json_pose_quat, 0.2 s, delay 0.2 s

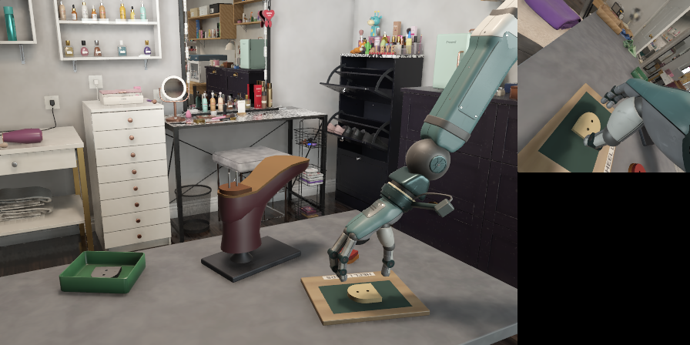R 199 645 64, 0 1 -100, 23 97 1, 70, tips 15 5 124, 22 89 126, 4 89 125. Base. Camera -456 1129 473, 89 -37 -26, -39 -92 -1
{"arm": {"position": [0.199, 0.645, 0.064], "rotation": [0.002, 0.117, 0.993, 0.006], "gripper": 0.070, "thumb": [0.015, 0.005, 0.124], "index": [0.022, 0.089, 0.126], "middle": [0.004, 0.089, 0.125]}, "base": [0.000, 0.000, 0.000]}

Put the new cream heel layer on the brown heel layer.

{"arm": {"position": [0.200, 0.644, 0.028], "rotation": [0.000, 0.116, 0.993, 0.006], "gripper": 0.064, "thumb": [0.014, 0.008, 0.124], "index": [0.021, 0.088, 0.126], "middle": [0.004, 0.087, 0.125]}}
